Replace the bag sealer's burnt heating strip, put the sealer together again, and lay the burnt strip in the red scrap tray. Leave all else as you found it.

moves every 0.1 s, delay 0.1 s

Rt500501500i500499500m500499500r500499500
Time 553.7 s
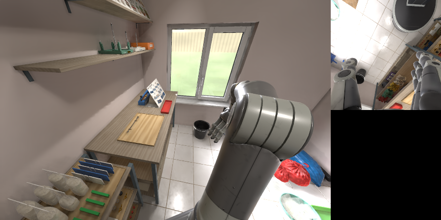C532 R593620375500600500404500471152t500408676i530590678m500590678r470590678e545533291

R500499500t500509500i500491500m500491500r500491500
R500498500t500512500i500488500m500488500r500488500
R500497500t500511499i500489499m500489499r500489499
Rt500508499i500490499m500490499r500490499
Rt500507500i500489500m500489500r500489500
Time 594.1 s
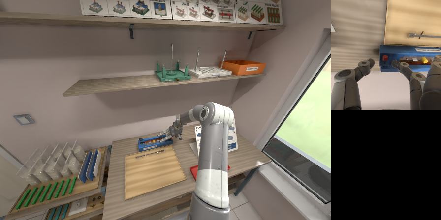C532 R516689434480594529407490466045t500458676i530624658m500526678r470625657e549564339

Rt500512500
Rt500506498i500499500m500489497r500499501
Rt500503500i500501499m500499500r500500499
Rt500505499i500501499m500494499r500499500
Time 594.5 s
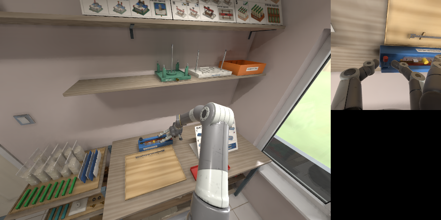C532 R516689434480594529407490466029t500471676i530623659m500523677r470625657e550564339

Rt500502501m500505502r500501499
Ri500504496m500504501r500503497
R499503500r500503497
R498508502500500501500i500504496r500505496
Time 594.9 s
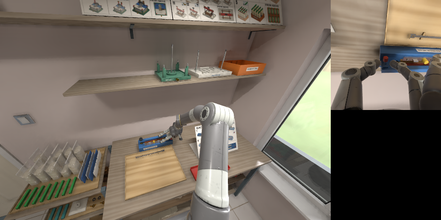C532 R516689434480594529407490466026t500473676i530621660m500522678r470621660e550564339

R497511504i500505496r500503497
R497512504
R497510503i500503497r500504496
R498510503r500503497
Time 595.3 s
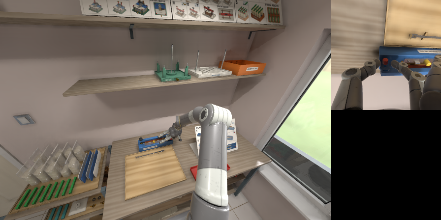C532 R515694436479593529407489466028t500473676i530624657m500524678r470621661e550567342

R499508502500501500500
hold
R499500500r500503497
hold
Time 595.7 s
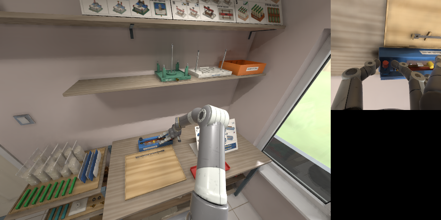C532 R514697437479593529406489467028t500473676i530625657m500524678r470619662e549569343

Rt500506500m500495500r500506495
hold
Rt500506500m500495500
Rt500506500m500495500
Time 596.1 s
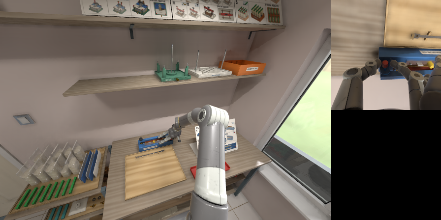C532 R514697437479593529406489467021t500477676i530625657m500521678r470622660e549569343

Rt500505500m500495500
Rt500505498i500498502m500492497r500499500
Rt500510495i500493506m500483492r500496503
Rt500514493i500493506m500477489r500493506
